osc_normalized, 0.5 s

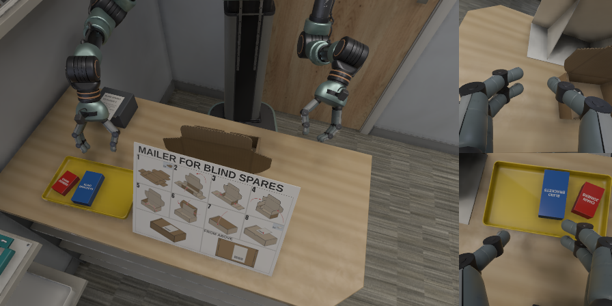R 555 -510 114, 50 -3 -86, -7 -100 -1, 67, tips 0 -42 145, 12 41 147, -12 41 146. L 586 126 198, 67 -39 -63, -29 -92 27, 31, tips 0 24 145, 12 -24 146, -12 -23 147. Base. Camera 1091 -146 905, -53 3 -84, 4 100 1

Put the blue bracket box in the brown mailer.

[0.117, -0.229, 0.004, -0.002, 0.005, -0.249, -0.08, 0.000, -0.007, 0.000, 0.000, 0.000, 0.000, 0.000, 0.000, 0.000, 0.002, 0.000, -0.001, 0.000, 0.000, 0.000, 0.52, 0.000, 0.000, 0.000, 0.000, 0.000, 0.000, 0.000, 0.000, 0.000, 0.000, 0.000, 0.000]
